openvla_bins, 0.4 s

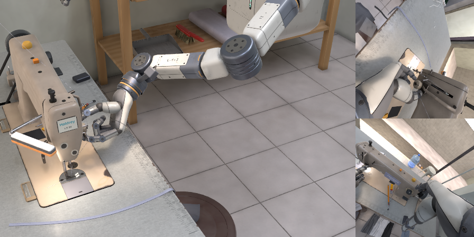R -240 -321 1318, 1 82 57, -90 26 -36, 96, tips 15 -12 123, 21 106 124, 4 106 125, -13 107 122, -28 104 102. L -223 22 1193, -89 26 -38, -25 -96 -8, 18, tips 15 -24 125, 15 -70 125, 6 -44 74, -10 -40 66, -21 -39 59. Camera 1559, -1 -82 -57

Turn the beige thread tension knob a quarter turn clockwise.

128 128 128 128 128 128 255 128 128 128 128 128 128 128 128 128 128 128 128 128 128 128 128 128 128 128 128 128 0 128 118 126 129 137 126 128 128 127 128 128 128 128 128 128
